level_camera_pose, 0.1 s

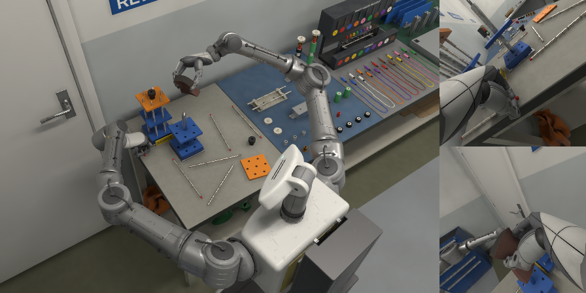R -123 1013 1104, -30 50 -81, -94 0 35, 36, tips 13 20 135, 25 73 136, 7 71 136, -11 74 132. L -311 1358 1054, 6 99 16, -83 14 -54, 0, tips 18 -41 122, 19 -58 124, 7 -47 77, -11 -44 69. Base. Camera 1362, 1 78 63, 100 -1 0
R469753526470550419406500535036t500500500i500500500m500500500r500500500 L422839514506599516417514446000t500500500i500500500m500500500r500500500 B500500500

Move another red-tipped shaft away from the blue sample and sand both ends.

R469753526470550419406500535021t501508500i500497499m500497499r500498500 L422840514506599516417514446000t501491497i501507496m500500497r500500498
